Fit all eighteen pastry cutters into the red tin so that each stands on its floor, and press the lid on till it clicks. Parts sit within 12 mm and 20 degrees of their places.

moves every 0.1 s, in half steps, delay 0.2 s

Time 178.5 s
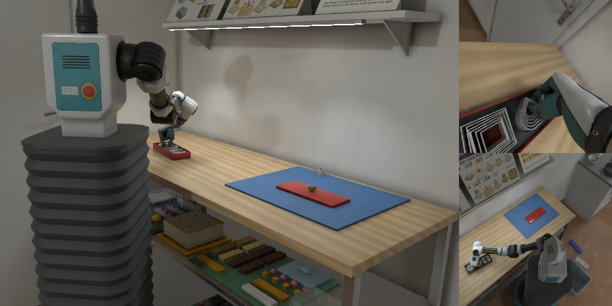C514 R430617739495600500407496535000t516537624i517553626m506545563r490543556l478542551e441560657

hold
hold
Rt503510497i501491497
Rt501504499i500496499
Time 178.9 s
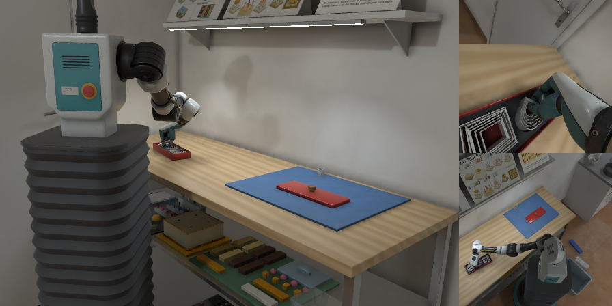C514 R430617739493600500407494535000t516537624i517553626m506545563r490543556l478542551e442560657

Rt500499500i500501500
Rt500497500i500503500
Rt500496500i500505500
Rt500496500
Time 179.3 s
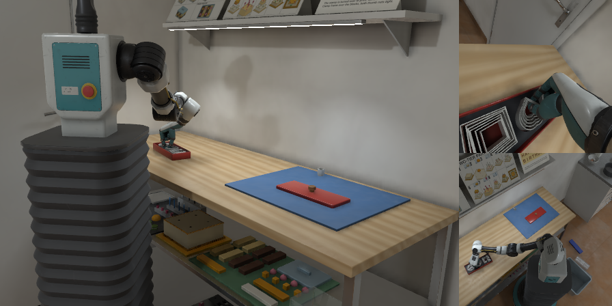C514 R430617739493600500407494535000t516535624i517554626m506545563r490543556l478542551e442560657

hold
Rt500501500i499504500
Rt500501500i499507500m500500501r500500501l500500501
R499498496501500496500t499499500i498509500m500498504r500499504l500500503
R503496494502500490500i498509500m500497505l500499503
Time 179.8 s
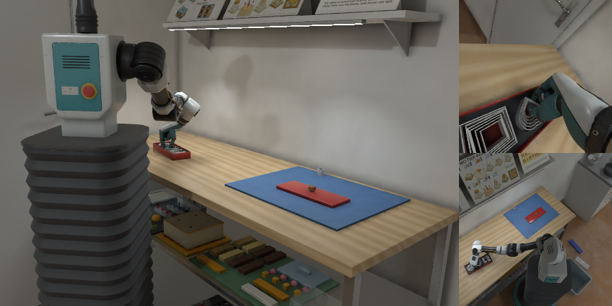C514 R430617739493600500407494535004t516532624i517557625m506545563r490543556l478542551e442560657

R505496495502500490500t499496500i497509500m500500505r500498506l501498505
R505498495499500492500m500500504r500500504l500499503
R501496496499500494500i499503500r500500504l500500503
R498492500i499500500m500500502r500500502l500500502
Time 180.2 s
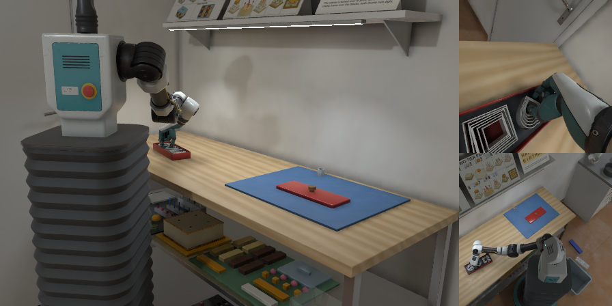C514 R432617739498600500406498535010t515530624i515568625m506543568r490541561l478540555e440561656

R496476499i500499500m500500502r500500502
R496458497t500494500i500503500m500500502
R515452486502512500500t500493500m500500502r500500502l500500501
R542456471500530500500m500500502r500499501
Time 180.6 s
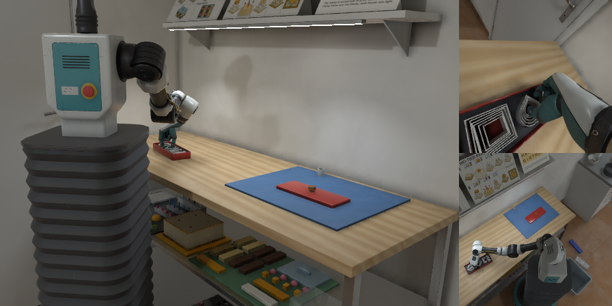C514 R432614739500600500406500535012t515529624i514569625m507543571r490541564l478540558e440562656

R572472449498548502500m500500502r500499501
R592486435498562502500l501499501
R604496426498570502500t500499500
R611498421497576504500
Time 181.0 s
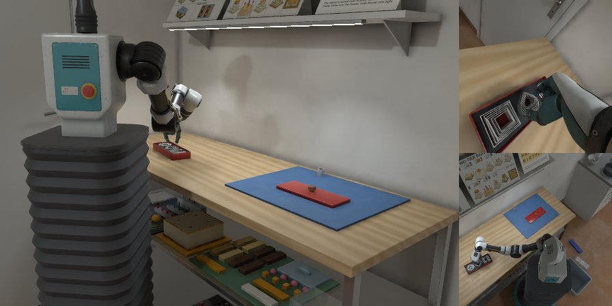C514 R442607732500600500418500557021t515522624i515572625m507543573r490540566l478540559e446576643

R611498421497578506500
R613498422497580506500
R612498424497580506500
R610498427499578506500
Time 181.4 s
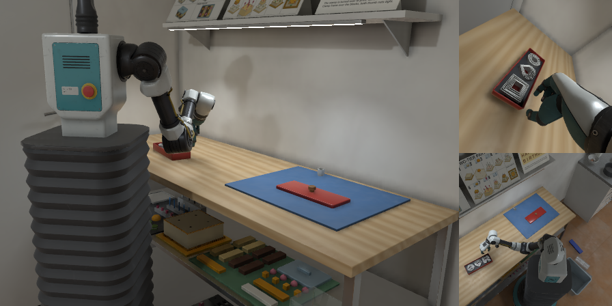C514 R465607716496600499460499592021t515522624i514572625m507543574r490540566l479539560e462586621

R609498431499578506500
R609496433501580506500
R612496436501580506500
R614498438503580507500
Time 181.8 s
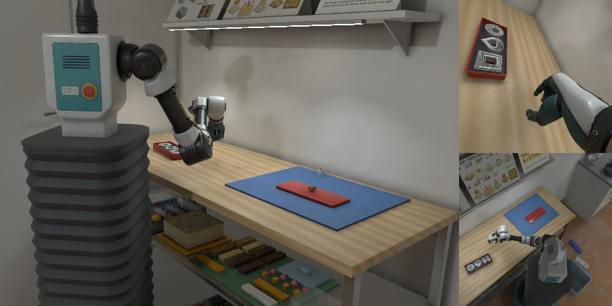C514 R489607701492600502516500599021t515521624i515572625m507543574r490540566l479539560e479585600

R617498443503580507500
R621498444503580505500
R625496444506580503500
R629498443506580503500
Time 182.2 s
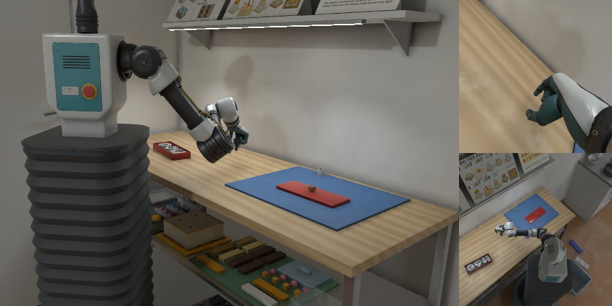C514 R514607689490599509567500574021t515521624i515572625m507543574r490540566l479539560e496573586

R634498442506580503500
R638496438506580501500
R641496435506580501500
R642496431504580499500
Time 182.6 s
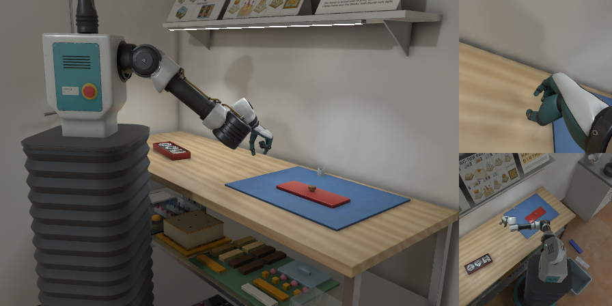C514 R542607678495598518597500526021t515521624i514572625m507543574r490540566l479539560e506560582

R640496428502578498500
R630498429502572498500
R617502433502566498500
R595514441500556498500
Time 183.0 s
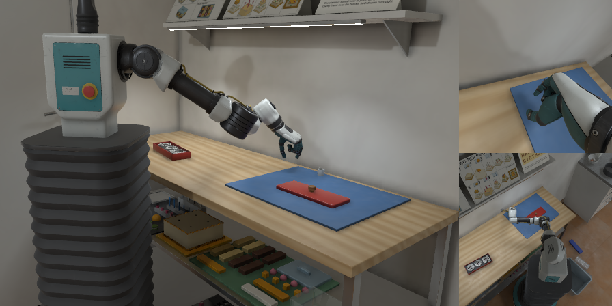C514 R573607664506598521596500471021t515521624i514572625m507543574r490540566l479539560e508557589

R566524456500542500500
R533518475500522500500
R507506493
hold
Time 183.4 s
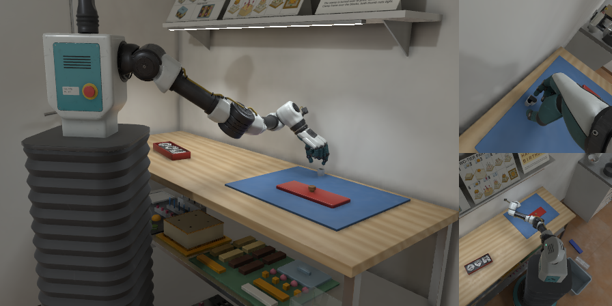C514 R592610652513597518579501439021t515521624i514572625m507543574r490540566l479539560e506559602

R494498499
hold
R496502499500502500500
R500508502498502502500
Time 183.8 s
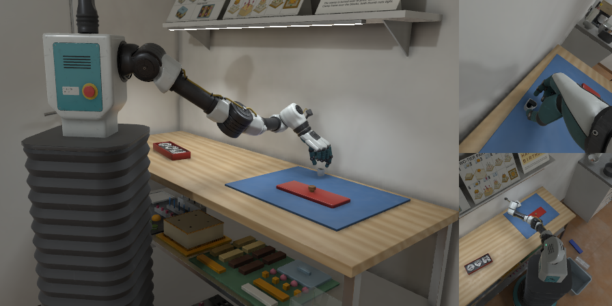C514 R593611652514597518578500438021t515521624i514572625m507543574r490540566l479539560e505560603

R499516504
R497522504
R496520499498500500500
hold
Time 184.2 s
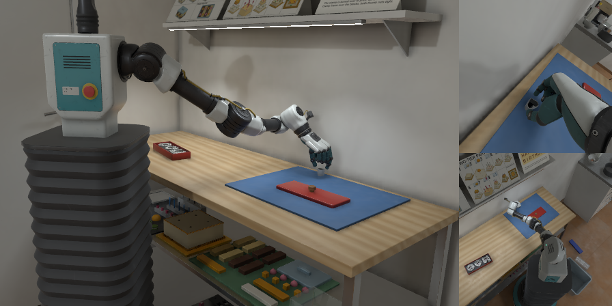C514 R593614653513598517578500437021t515521624i514572625m507543574r490540566l479539560e504561608

hold
hold
Rt500505500i500495500
hold
hold
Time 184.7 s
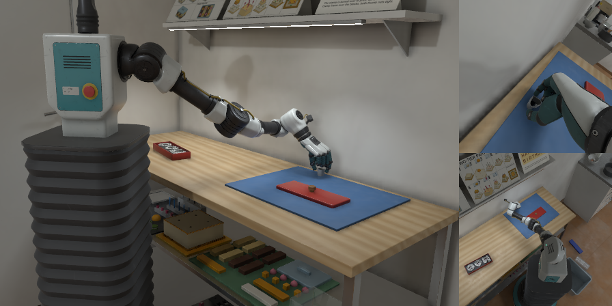C514 R593616653513598516578500437021t515521624i514572625m507543574r490540566l479539560e503561609

Rt500504500i500495500
Rt500499500i500499500
Rt500504499i501495499m500500499r500500499l500500499
Rt500505499i501494499m500500497r500500497l500500497
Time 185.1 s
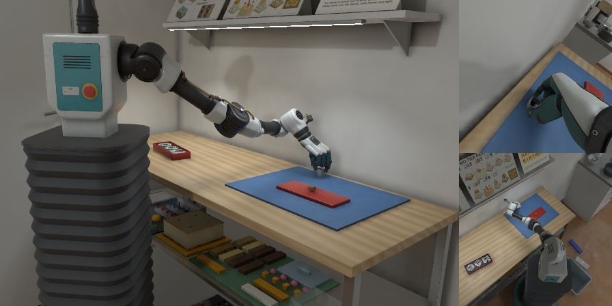C514 R593616653513598516578500437013t515527624i515567625m507543574r490540566l479539560e503561609

hold
Rm500500497r500500497
Rt501506499i501495499m500500497r500500497l501501498
Rm500500497l501501498
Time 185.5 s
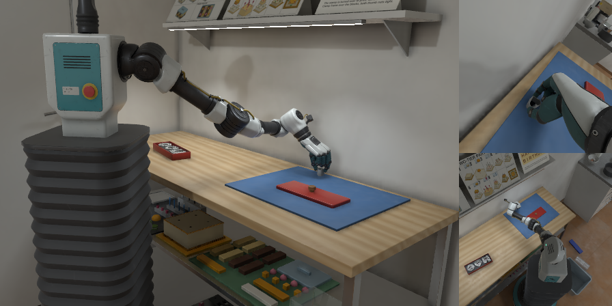C514 R593616653513598516578500437012t515527624i515565625m507543571r490540563l479539557e503561609

Rm500500497r500501498
Ri500494499m500501498r500501498l500501498
hold
hold
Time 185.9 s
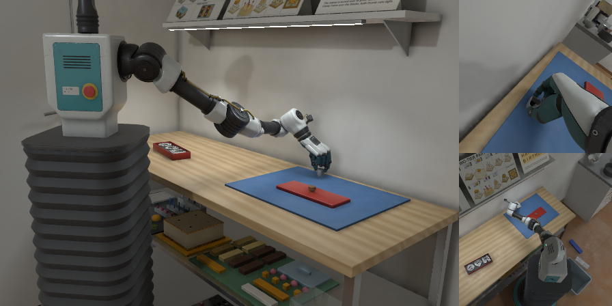C514 R593616653513598516578500437012t515528624i516565625m507543568r490541561l479540555e503561609

hold
R498494498
hold
hold
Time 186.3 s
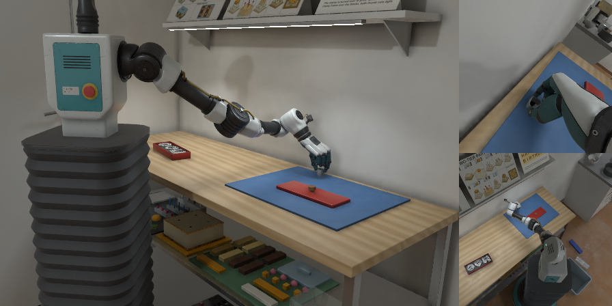C514 R593616653513598516578500437012t515528624i515565626m507544567r490541559l479541554e503561609

hold
R496484499
R496470499
R496456497
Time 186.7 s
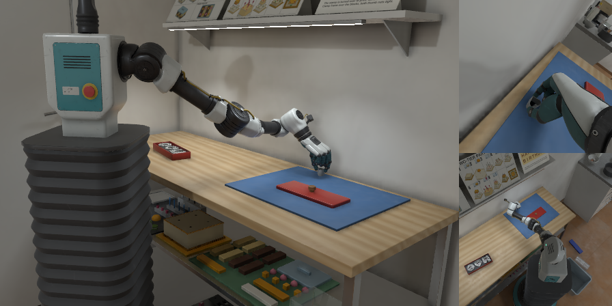C514 R593616653513598516578500437012t515528624i515565626m507544567r490541559l479541554e503561609

R492450499500498500500
R476454512500486500500
R457462529500470500500
R429476547500452500500
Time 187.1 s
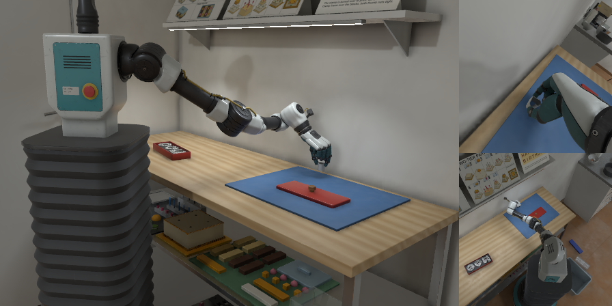C514 R593608653513598516579500438012t515528624i515565626m507544567r490541559l479541553e506559603

R406488561500438500500
R395498567500432502500
R393498569500428502500
R394498565500428502500
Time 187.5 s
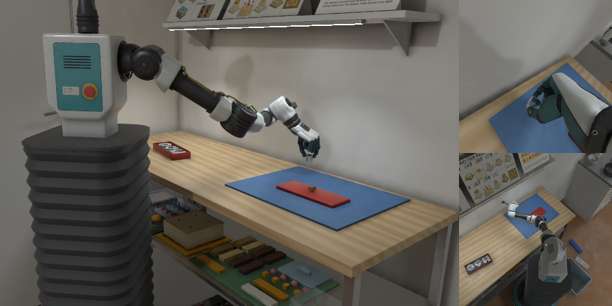C514 R577604664507598520596499470012t515528624i515565626m507544567r490541559l479541553e509556589

R392498563502428502500
R395498559502430502500
R395496557502428500500
R395496555500428500500
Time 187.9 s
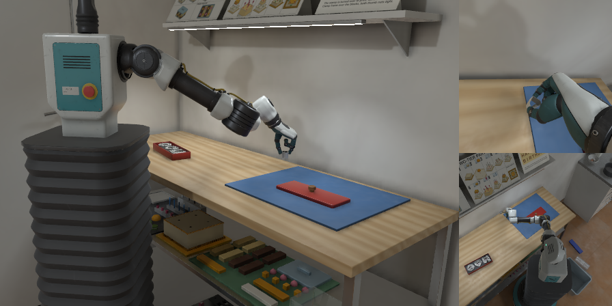C514 R552604678495598520597500526012t515528624i515565626m507544567r490541559l479541553e510554582

R400498552500430500500
R400498550502430502500
R403496548502430502500
R405496547500428500500
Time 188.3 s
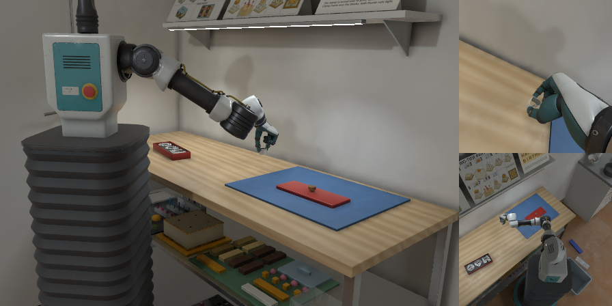C514 R533604687487598515576500565012t515528624i515565626m507544567r490541559l479541553e507559583

R405496547500428500500
R407498543502430500500t499505499i501494498r499501499
R412498542500430500500
R416498540500430500500
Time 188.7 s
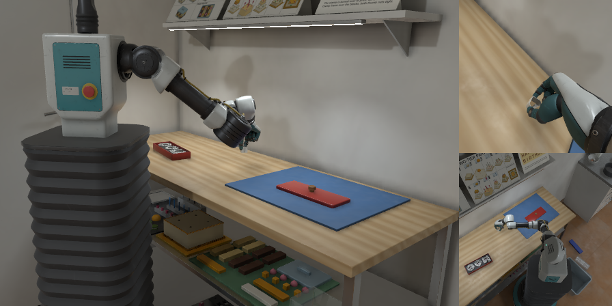C514 R513604696481598507534500594012t515528624i515565626m507544567r490541559l479541553e501568592

R416496542500430500500
R420496541500430500500
R422496540500430500500
R426496540500430500500
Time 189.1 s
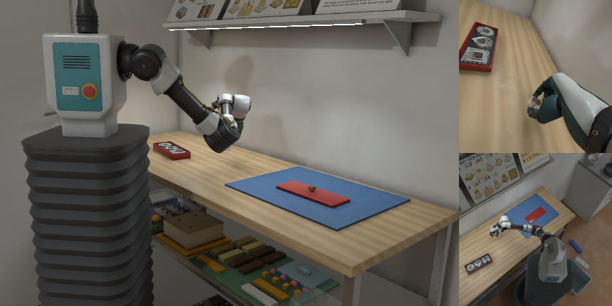C514 R496605704480598497485500599012t514527624i515565625m507544567r490542559l479541553e490575609

R428496541500430500500
R430496543500430500500
R434496544500432500500t502506499m500500499
R440496545500434500500
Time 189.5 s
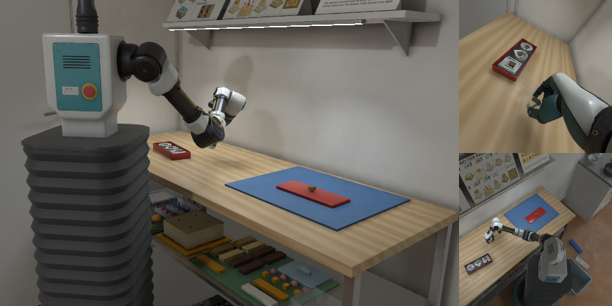C514 R481605713484598487439500579012t514527624i515565625m507544567r490542559l479541553e477573631

R444494541500438498500
R451494536502448498500
R460496530502458498500
R475496518500472498500
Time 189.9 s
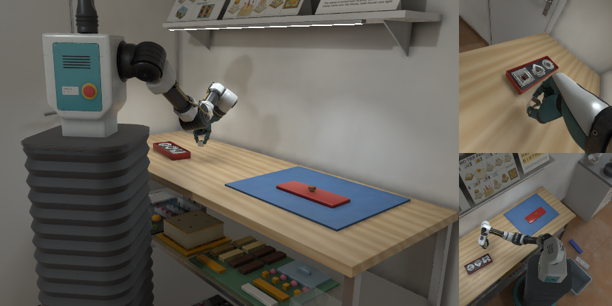C514 R469605722491598481410500544012t515527624i515565625m507544566r490542559l479541553e465559652

R487496506500486500500
R496496497
hold
hold
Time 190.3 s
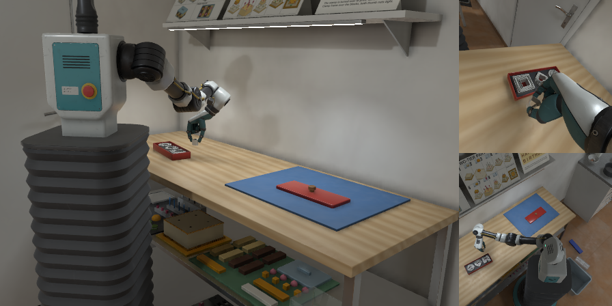C514 R465605725494598480404500527012t516527624i515565625m507544566r490542559l479541553e462550659

hold
hold
B503503506
B510510521
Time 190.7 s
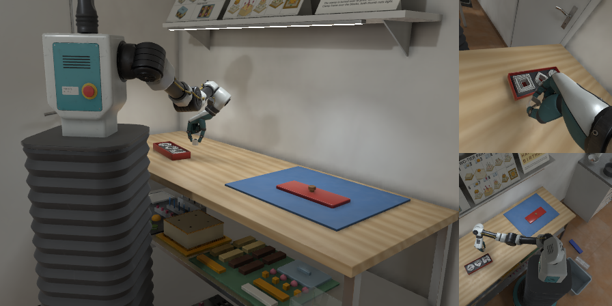C514 R465604725494598480404500528012t516527624i515565625m507544566r490542559l479541553e462550659

Rt499506499i501495499 B518518537
B523522545
R491500507498500498500 B521520542
B514513527
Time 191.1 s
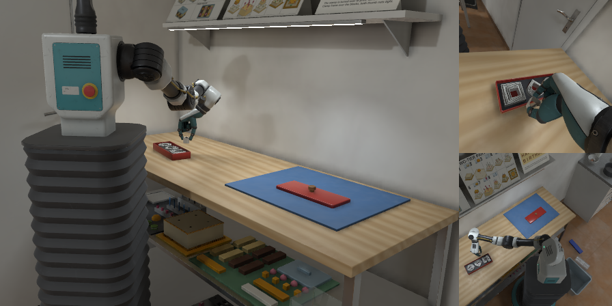C514 R446604738496598480402499519012t515527624i515565625m507544566r490542559l479541553e448550672

hold
hold
R509494483
hold
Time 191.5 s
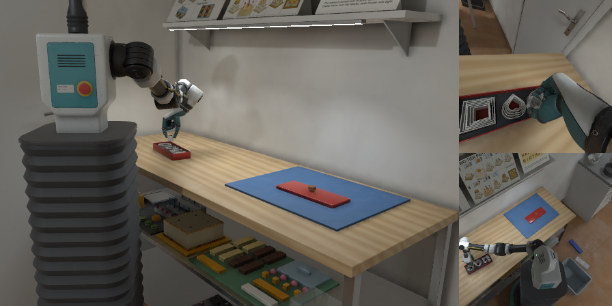C514 R436604745498598479401501514012t514528624i515565625m507544566r490542559l479541553e442552678

hold
Rt501506499
hold
hold
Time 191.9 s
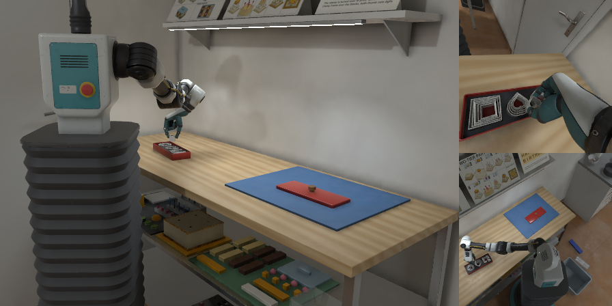C514 R436605745497598479401500514012t514528624i515565625m507544566r490542559l479541553e442550679

hold
hold
hold
hold
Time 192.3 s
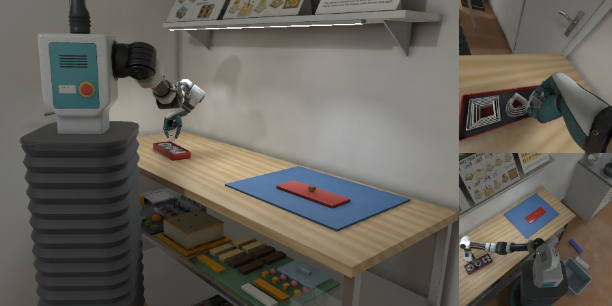C514 R436605745497598479401500514012t515528625i515565625m507544566r490542559l479541553e442551679

hold
hold
hold
R494502485505498493500t502506499
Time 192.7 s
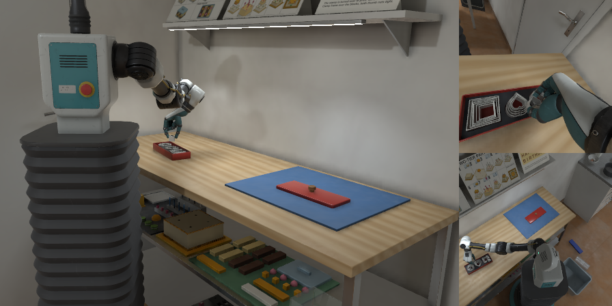C514 R436605745497598479401500514012t515528625i515565625m507544566r490542559l479541553e442551679

R493508472511494486500
R488512461511492482500
R489510460514494478500
R490514464511494482500
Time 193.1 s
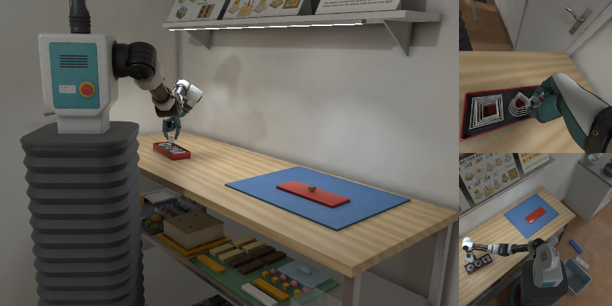C514 R435607740508599486401509511012t516528625i515565625m507544566r490542559l479541553e440562672

R493514479506496491500
R497512493
R500510500
R496506497
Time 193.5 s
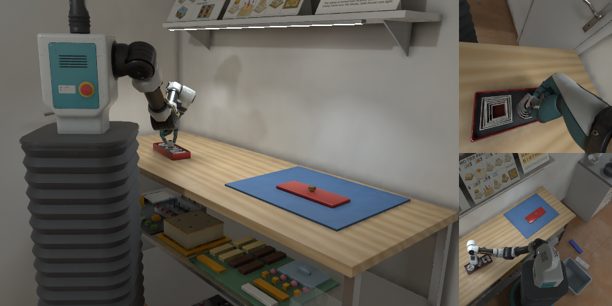C514 R435610737514599491402515509012t516528625i515565625m507544566r490542559l479541553e438570666

R491500492
R490500490
R495504495497500504500
R502506500492500511500
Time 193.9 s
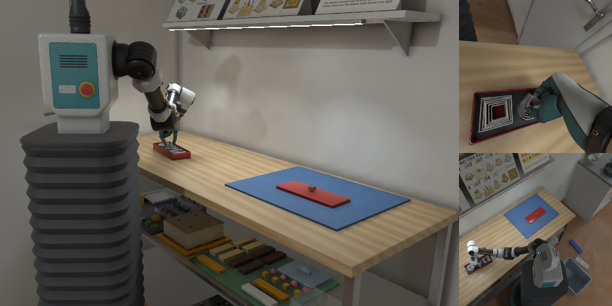C514 R434611736514599491402515509012t516528625i515565625m507544566r490542559l479541553e438571665

R509506506487500518500
R511506506486502520500
R509506506489504518500
R506502501494506513500
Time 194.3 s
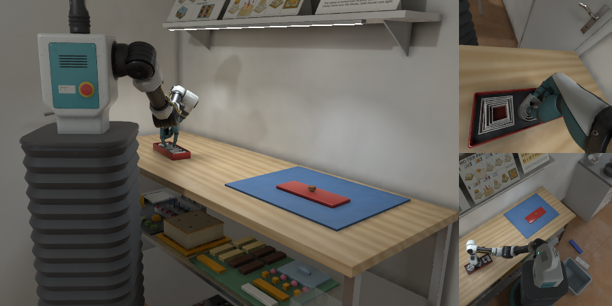C514 R435613737504598483400505509012t516528625i515565625m507544566r490542559l479541553e441565669

R500498498497504508500
Rt499506498
hold
hold
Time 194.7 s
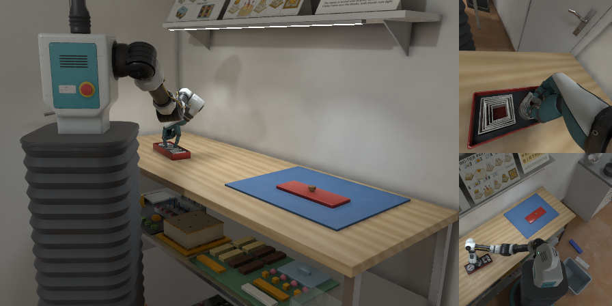C514 R435614737496598479401499511012t516528624i515565625m507544566r490542559l479541553e443562671

hold
hold
R500498498
hold
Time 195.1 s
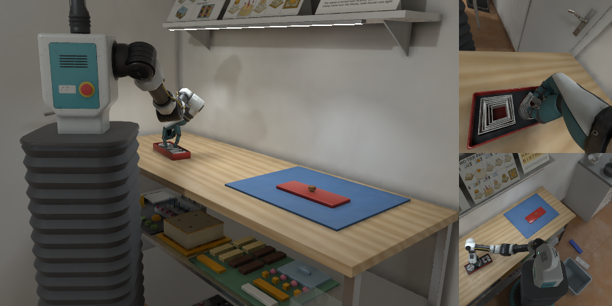C514 R435614737497598479401499511012t515528624i515565625m507544566r490542559l479541553e443562671

hold
hold
Rt501503499i500497499
Rt500501500i500499500
Rt500498500i500502500
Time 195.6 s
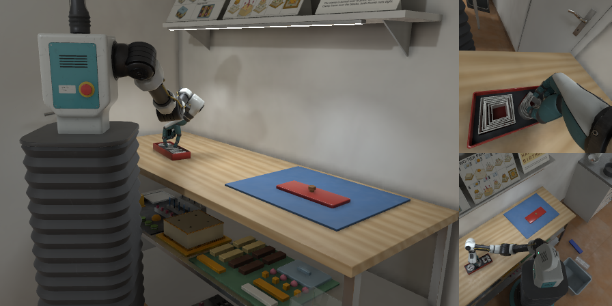C514 R436614737497598479401499511012t515528624i515566625m507544566r490542559l479541553e443562671

Rt500496500i500504500
Ri500504500
hold
Rt500497500i500502500
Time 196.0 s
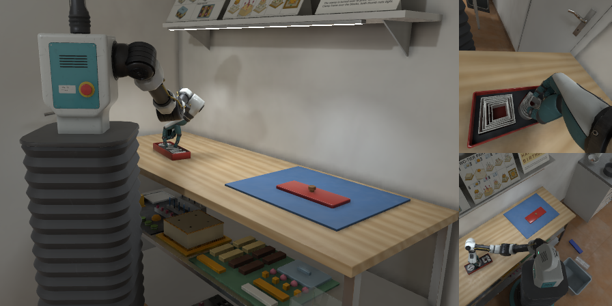C514 R436614737497598479401499511015t515526624i515568625m507544566r490542559l479541553e443562671

hold
R498488498502500498500i500502500
R499470496509500497500i500503501
R508456499517508497500i500501500m500500502r500500501l500500501
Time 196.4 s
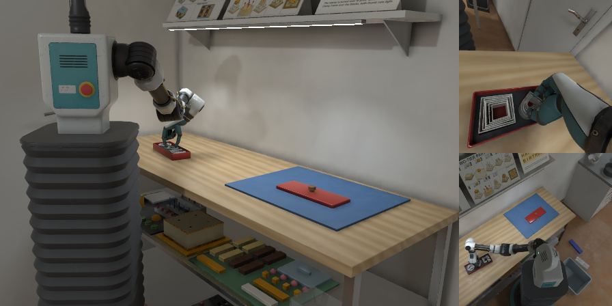C514 R436614737497598480401499511018t515523624i515570625m507544566r490542559l479541553e443562671

R532452505527524494500m500499505r500499504l500499503
R551454511532538493500m499500506r500499505l500499504
R562454517521546495500m499500505r500499505
R557458520507542497500m500500504r500499503l501499503
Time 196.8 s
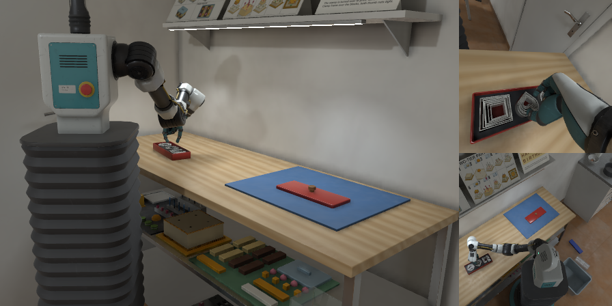C514 R440606739499600494402500522019t515523624i515571625m507543569r490541561l478540555e450571662

R532474514500524500500m500500502r500500502l500500502
R507490505500508500500
Rm500500501r500500501l500500501
hold
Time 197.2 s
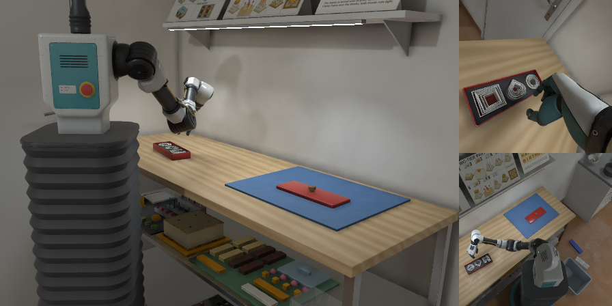C514 R450600742500600500410500544020t515523624i516571625m506543574r490540565l478539559e456570660

hold
R499496496t500498501i500503501m500500502
Rt500490502i501513502m499502515
Rt500478502i503524502m498520539
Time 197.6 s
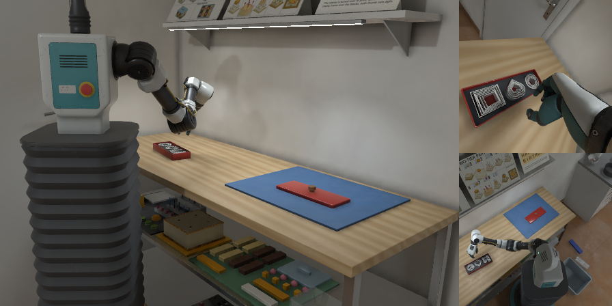C514 R450600742500600500410500544020t515523624i516571625m506543574r490540566l478539560e456570659

Rt500471499i505528499m498548547
Rt500475497i506520497m500559534
Ri506512497m502544514
Rm502522501
